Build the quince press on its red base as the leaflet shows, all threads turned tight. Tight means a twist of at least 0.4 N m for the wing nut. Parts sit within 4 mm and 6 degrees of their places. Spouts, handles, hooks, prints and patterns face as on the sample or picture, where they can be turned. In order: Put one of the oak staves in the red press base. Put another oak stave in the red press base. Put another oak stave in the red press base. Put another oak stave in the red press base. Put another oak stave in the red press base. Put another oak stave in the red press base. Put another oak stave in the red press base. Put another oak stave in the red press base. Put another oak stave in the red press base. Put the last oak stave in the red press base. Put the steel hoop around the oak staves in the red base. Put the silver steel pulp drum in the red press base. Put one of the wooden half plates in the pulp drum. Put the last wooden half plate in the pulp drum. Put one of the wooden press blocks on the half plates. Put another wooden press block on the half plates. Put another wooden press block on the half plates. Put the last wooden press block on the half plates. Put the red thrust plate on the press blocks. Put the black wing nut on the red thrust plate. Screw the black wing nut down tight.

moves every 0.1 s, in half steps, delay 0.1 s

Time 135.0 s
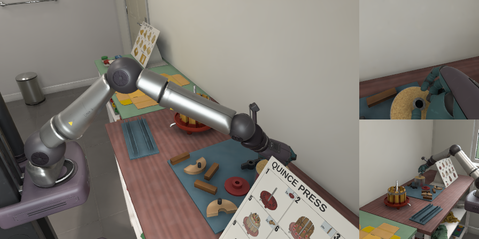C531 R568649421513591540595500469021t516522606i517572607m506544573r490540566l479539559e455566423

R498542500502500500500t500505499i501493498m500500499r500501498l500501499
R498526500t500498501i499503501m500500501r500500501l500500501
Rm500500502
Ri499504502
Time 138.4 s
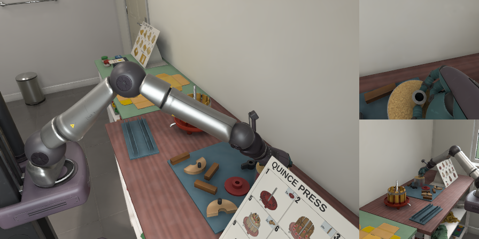C531 R568654421513590541595500469011t516528607i517563610m507545563r490542556l478542551e457568421

hold
R498496500
R498500500t503512494i503487493
Rt501504498i501495498
Rt500499500i500501500
R498500502t499496501i499503500
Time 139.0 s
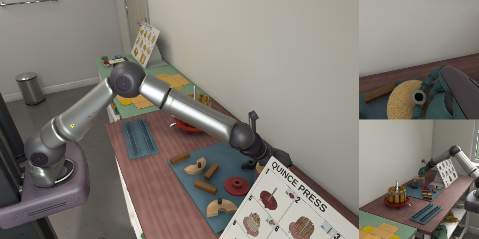C531 R568654421513590541595500469011t516528608i518563610m507545563r490542556l478542551e457568420

Rt499495500i499505500
Rt500493499i499509498m500499505r500500503l501498502
Rt501496498i499506498m500499506r500499504l501497503
R496502498t502500499i500502499m500500506r500500505l500499504
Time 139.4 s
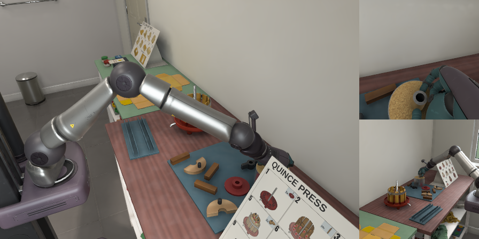C531 R568654421513590541595500469021t515521607i517571609m507544566r490542558l479541552e457568421

Ri500499499m500500506r500499504l500499503
Rt501502500m500499505r500500504
Rr500500502l500500502
Rm500500502r500500502l501500502
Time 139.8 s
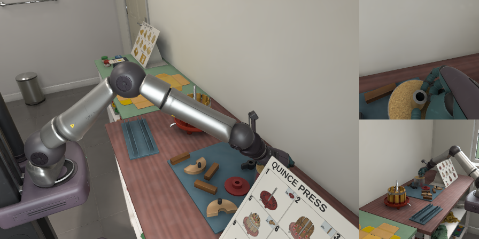C531 R568655421513590541595500469019t517523607i517571607m507544573r490541563l478539556e457568421

Rr500500502
R501502506l500500502
R501506512t500505500i500495501r500499502l500500502
R501506512
Ri501495500
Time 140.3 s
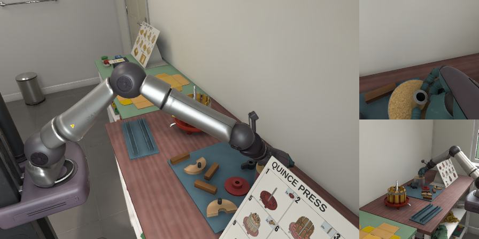C531 R568655422513590540595500469016t517525607i517568608m507544573r490541566l479539559e457569421

Rt500498500i501494500
Ri501494499
Rt500499499i500499499
Rt501506498i501495497m500499499r500500498l500500499
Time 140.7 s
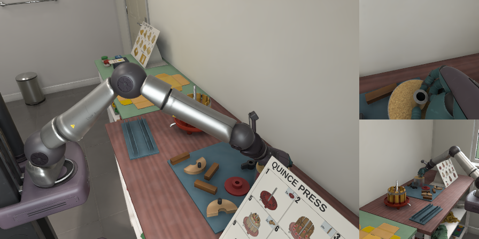C531 R569656422513590541595500469014t517524607i518563608m507544574r490540566l479539559e457569421

Rt501512496i502490495m500500497r500500497l501500497
Rt501514495i502487493
Ri502487493m500500497r500500497l501501497
Rt501515494i503485492m500500497r500500497l501500497
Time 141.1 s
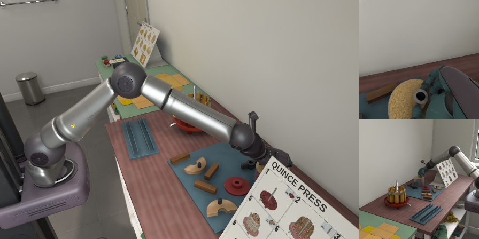C531 R569656423513590541595500469011t517527606i518564608m507544571r490540564l479539557e457569421

Rm500500497r500500497l500500498
Ri503484492m500500497r500500497l500500498
hold
R498498500m500500497r500501497l500501498
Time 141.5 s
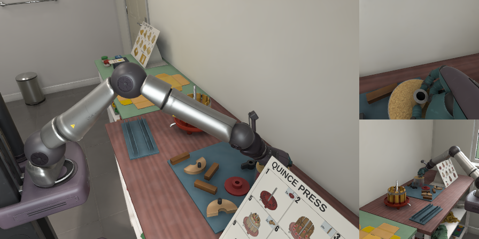C531 R569655423513590541595500469011t517528607i518564608m507544568r490540560l479539554e457569421

R498496500
hold
R498494500t501510495i502488494m500500497r499501498l500501499
R498492500t501505497i502491496l500501499
Rm500501498
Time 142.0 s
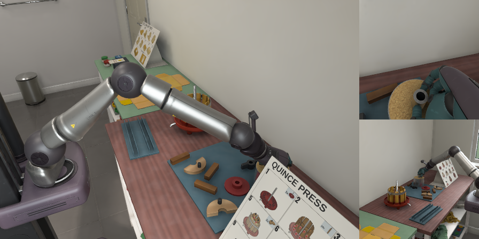C531 R569655423513590541595500469011t517528607i518564608m507544564r490541557l479541552e457569422

R498490500t501507496i502490495r500501499l500501499
R498488500t501509496i502489494
R498486500t501510495i502487493
R498486498t501512494i502486492r500501500
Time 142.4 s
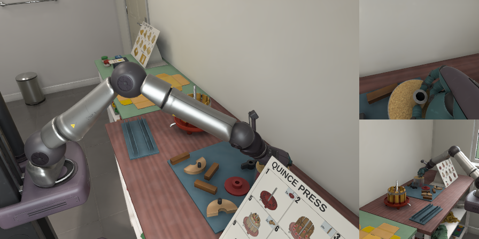C531 R569655423513590541595500469011t517528607i518564608m507545562r490542556l478542551e457569422

R498486500t502513493i503485492
Rt502514492i503484491
Rt502516492i503483491
hold
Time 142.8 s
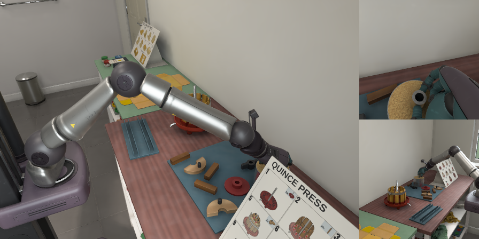C531 R569654423513590541595500469011t516528607i517563609m507545562r490543556l478542551e457568422

hold
hold
R498490498
R498488498
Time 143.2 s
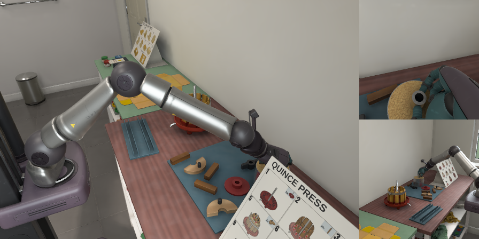C531 R569654423513590541595500469011t516528608i517563609m507545562r490543556l478542551e457568422

R498486498
R496486498
R496488500
R496490500
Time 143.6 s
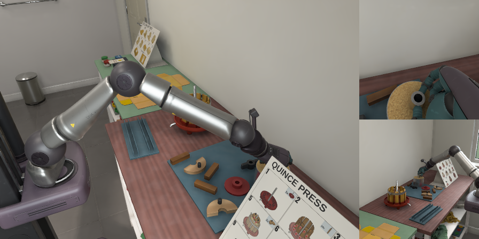C531 R569653423513590541595500469010t515528608i518563609m507545562r490543556l478542551e457568422

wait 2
R496496500t504519489i504481487
R496498500t503515493i503484491
R498500498t501505498i501494498
R496500498t500499500i500501500
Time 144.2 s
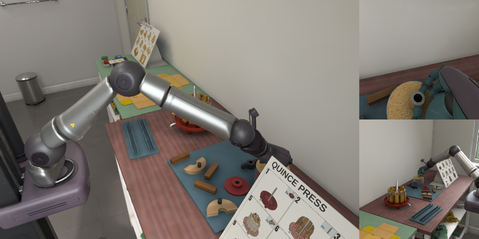C531 R569653423513590541595500469010t515528608i517563609m507545562r490543556l478542551e456568422

Rt500496500i500503500
Rt499494501i499505499
Rt500492500i499509498m500499505r500498503l500498504
Rt501498498i499506498m500498507r500497504l500499503
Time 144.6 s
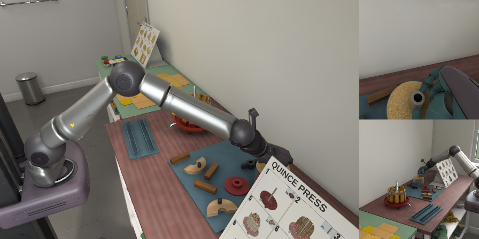C531 R569653423513590541595500469017t515524609i517567609m507545563r490543556l478542551e456568422

Ri500503499m500499508r500498506l501498506
R498502500m500500506l501500503
R501510506t501501500i500499500m500500505l500500503
R501518510t501505500i500495500r500500504l500499504
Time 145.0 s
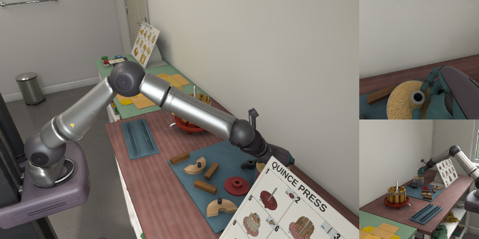C531 R569653423513590541595500469020t516522606i517571608m507544572r490541562l479540556e457568422

R501516510
Ri501495500l501499502
Ri501495500
Rt500497500i501495500
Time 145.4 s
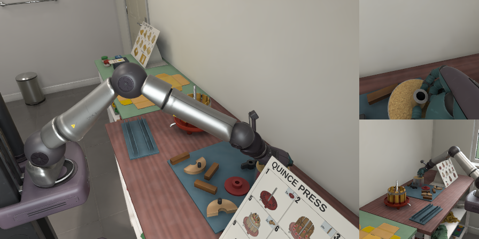C531 R569656424513590541595500469013t517526607i517566608m507543573r490540566l479539560e457569422

Ri500495500
Rt501506498i501494497m500500499r500500499l500500499
R496500504t501514495i502488493m500500497r500500497l500500497
Rt502520492i503484490l501500497
Rt502518492m500500497r500500497
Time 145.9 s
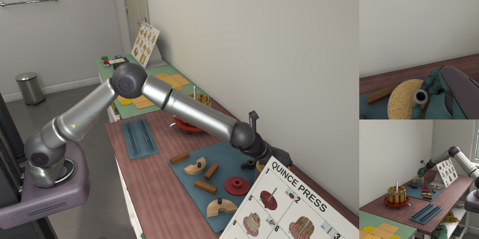C531 R569656424513590541595500469012t517526606i518563608m507544572r490540565l479539559e458570422

Rt502520491i504481489m500500497r500500497l501501497
Rt502519491m500500497
Rm500500497r500500497l500500498
Rm500500497r500501497l500500498
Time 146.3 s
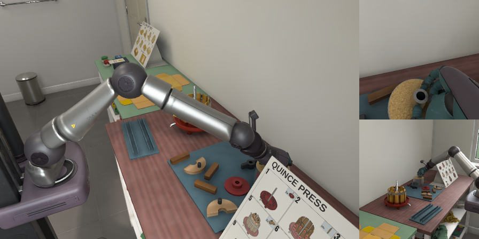C531 R569656424513590541595500469011t517528607i518564608m507544569r490540561l479540555e458570422

hold
Rm500500497r500501498l500501498
hold
Rm500501498r499501498
R496498500
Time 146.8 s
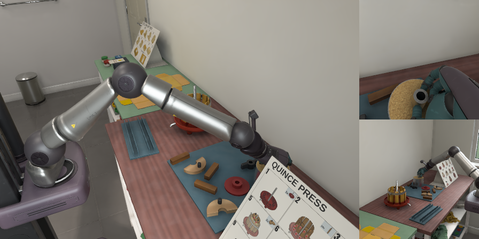C531 R569656424513590541595500469011t517528607i518564608m507544564r490541557l479540552e458569422

Rm500501499l500501499
R498496500
R498494500
R498492500t502515493i503484491m500500499r500502499l500501499
Rt501510495i502488494r500501499
R498490500t501509495i502489494r500501499
R498488500t502511495i503487493
R498488500t502513494i503485492
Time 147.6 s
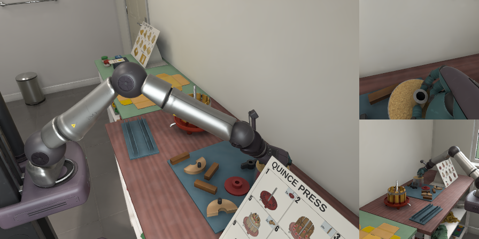C531 R569655424513590541595500469011t517528607i517564609m507545562r490543555l478542550e457569422

R498486500t502515492i503483490
R498484500t502517491i503482489
Rt503519489i504480487
hold
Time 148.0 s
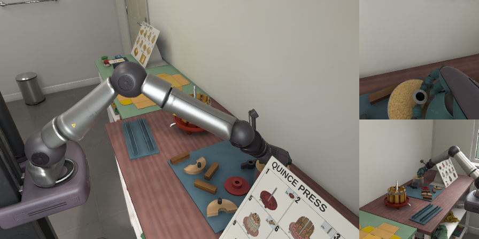C531 R569655424513590541595500469011t516528607i519563609m507545562r490543555l478542550e457569423

Rt503520489i502479487
hold
hold
hold
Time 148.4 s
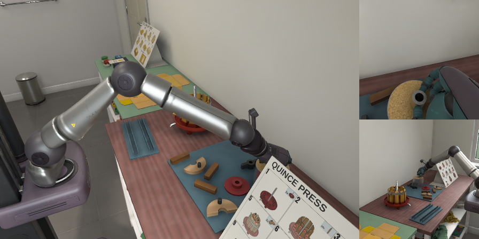C531 R569654425513590541595500469011t515528608i518563609m507545562r490543555l478542550e457569423

R498490498t505521488
R498488498
hold
R498486498
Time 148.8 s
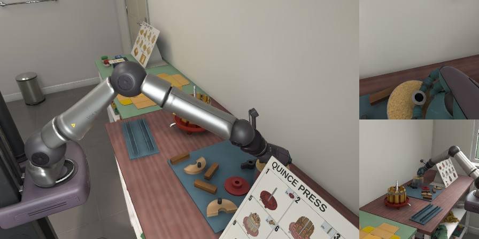C531 R569654425513590541595500469011t516528608i518562610m507545562r490543555l478542550e457569423

hold
hold
hold
hold
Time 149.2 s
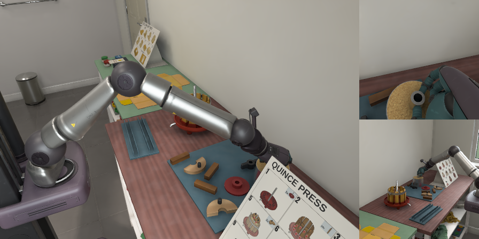C531 R569653424513590541595500469010t516528608i518562610m507545562r490543555l478542550e457568423

R496496498
R496498498t503517491i503484490
R496500498t501506497i501494497
Rt500499500i500501500e503506512
Rt500496500i500503500
R496500500t499494500i499505500
Rt500490500i499511498m500499505r500498504l501498503
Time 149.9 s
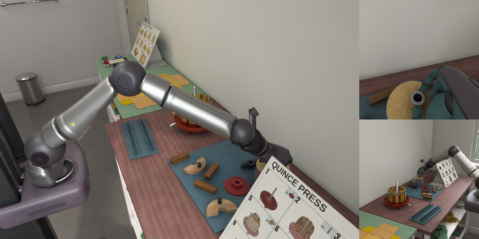C531 R569653424513590541595500469014t516526608i517565610m507545562r490543555l478542550e457569424

Rt500497499i499508498m500498507r500499503l501497504
Rt501500498i500504498m500498508r500498507l500498504
R498498500498500500500i500499499m500500506r500499503
R498492500492500503500t501502499m500501505l500501504
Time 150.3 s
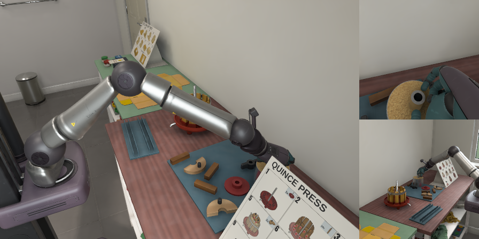C531 R569654424513590541595500469022t516521607i517573608m507543570r490541561l478540554e457569424

R498482502484500505500i500499500r500499503
R499470506475500508500
R499462506467500511500r500499503
R499464508467500509500r500500502l501499501
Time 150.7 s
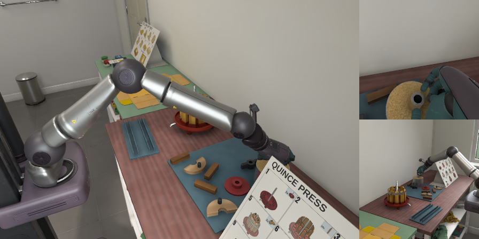C531 R569651425510594531595500469020t517522606i517572607m507544574r490540564l478541558e456569429

R499470506473500509500
R498482502r500501501
R498490500492500503500l500499501
hold
